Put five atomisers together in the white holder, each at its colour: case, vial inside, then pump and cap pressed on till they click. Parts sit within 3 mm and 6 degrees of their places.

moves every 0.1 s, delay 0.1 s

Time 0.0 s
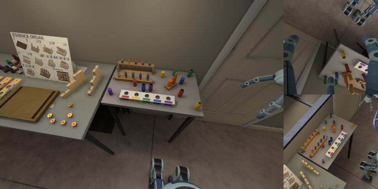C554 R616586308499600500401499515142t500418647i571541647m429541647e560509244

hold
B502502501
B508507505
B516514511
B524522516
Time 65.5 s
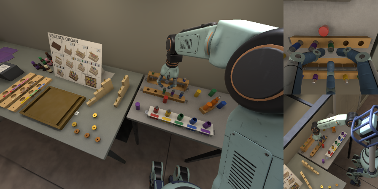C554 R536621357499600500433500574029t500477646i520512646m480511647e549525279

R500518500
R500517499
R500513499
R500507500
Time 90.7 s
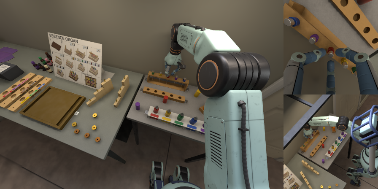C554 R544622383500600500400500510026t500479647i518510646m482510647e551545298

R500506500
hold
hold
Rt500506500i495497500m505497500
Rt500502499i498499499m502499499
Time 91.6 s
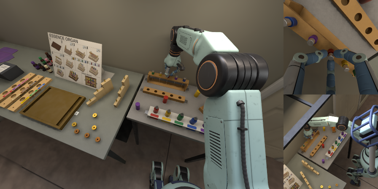C554 R544623383500600500400500510013t500485646i512507645m488507645e551545298

Rt500503500i497498501m503498501
Rt500505498i494497497m506497497
Rt500509495i489493493m511493493
Rt500513493i484491489m516491489
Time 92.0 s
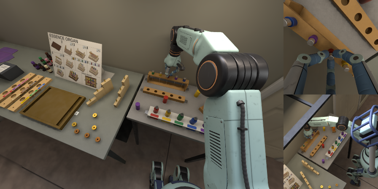C554 R544623383500600500400500510009t500488647i511506647m489507647e551545298

R500498500
R500490500i486492491
R500480500m514492491
R500469500
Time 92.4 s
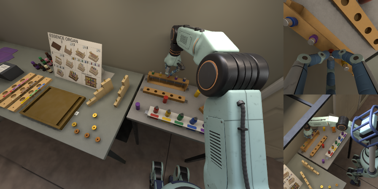C554 R544620383500600500400500510007t500489646i510506646m490506646e551544298

R500463500
R500467499
R499475497
R495482488
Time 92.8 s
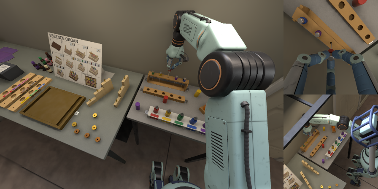C554 R544606383500600500400500510007t500489646i510506646m490506646e550542296

R490487477
R486488465
R482489457
R481490453
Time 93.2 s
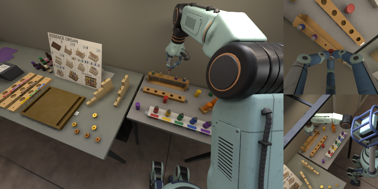C554 R540600371500600500400500510007t500489646i510506646m490506646e549528283

R481492453
R480493452
R480494453
R481495454
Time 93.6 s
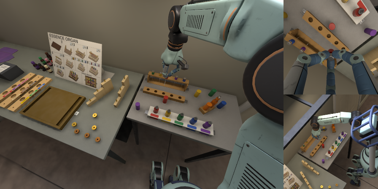C554 R531597350500600501400500510007t500489646i510506646m490506646e549516265

R481496454
R482498454
R483500459
R487503470
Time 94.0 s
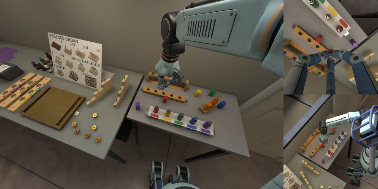C554 R524596330500600501400500510007t500489646i510506646m490506646e551510250

R492504481
R496503491
hold
R500501500
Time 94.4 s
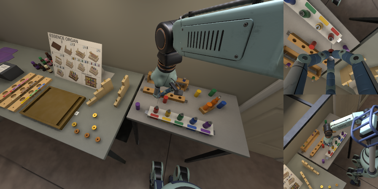C554 R521597323500600500400500510007t500489646i510506646m490506646e552509246

hold
hold
hold
R501505501
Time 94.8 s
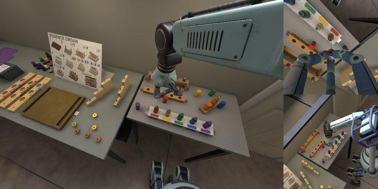C554 R521597323500600500400500510007t500489646i510506646m490506646e552509246

R502511501
R502515500
R501517500
R500522500
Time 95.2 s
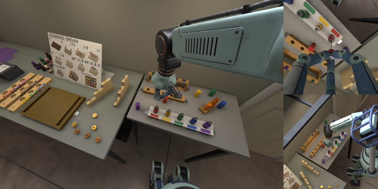C554 R521603323500600500400500510007t500489646i510506646m490506646e552509248

R500527500
R500532500
R500534500
R500530500
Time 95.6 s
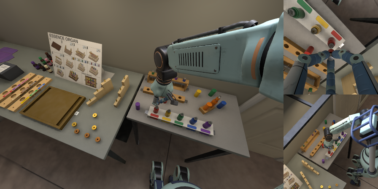C554 R521616323500600500400500510007t500489646i510506645m489506645e550511253

R500526499
R500520500
R500514500
R500511499
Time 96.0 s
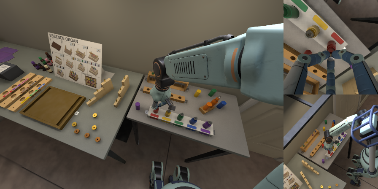C554 R521622324500600500400500510007t500489645i510506645m489506645e549512256

hold
R500506500
R500500500
R500497500
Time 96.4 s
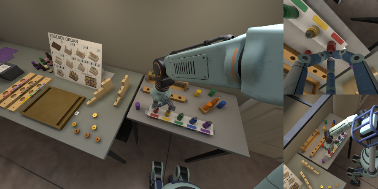C554 R521622323500600500400500510007t500489645i510506645m489507645e549512256

R500495500
hold
hold
hold
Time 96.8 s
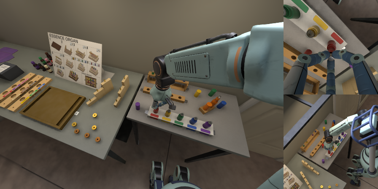C554 R521620323500600500400500510007t500489645i510506645m489507645e549512255

R500501500
R500502500t500508496i489493494m511493494
R500502500t500503499i496498498m504498498
Rt500499500i501501500m499501500
Rt500497500i503502500m497502500
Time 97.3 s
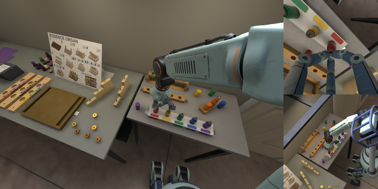C554 R521621323500600500400500510009t500488646i511507646m488507646e549512255

Rt500495500i504502500m496502500
Rt500492500i506503500m494503500
Ri505502501m496502501
hold
